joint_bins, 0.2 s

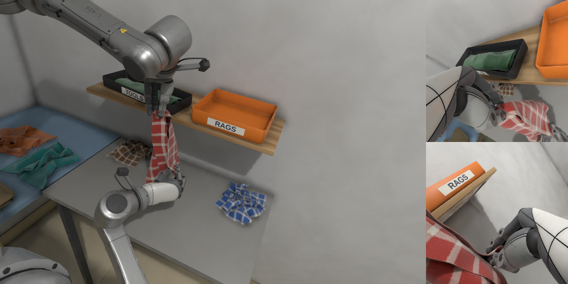R joints 14 10 -51 114 -61 -87 148, 577 -79 223, 94 27 -20, 28 -96 1, 0, tips 17 42 135, 27 54 136, 6 52 136, -11 52 131. L joints 123 33 -91 106 101 -98 135, 568 -25 423, -9 0 -100, -72 -70 6, 0, tips 18 -45 133, 26 -58 135, 6 -59 136, -11 -53 132. Torso joints 761. Base. Camera 62 -352 752, 78 25 -57, 38 -91 13

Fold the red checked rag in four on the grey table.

130 135 131 144 148 128 102 0 128 128 128 128 128 128 128 128 128 128 128 128 126 134 129 135 126 131 123 0 128 128 128 128 128 128 128 128 128 128 128 128 128 128 128 128
